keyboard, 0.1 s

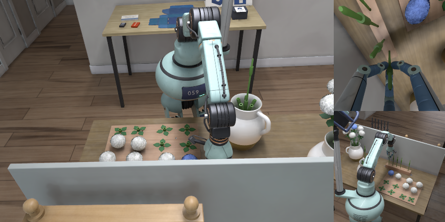R 127 777 627, 0 100 1, 82 -1 57, 7, tips 0 -11 146, 10 7 146, -11 6 146. Base. Camera 930, -4 63 78, 100 6 0

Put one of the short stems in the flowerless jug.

> r9 s1 x4
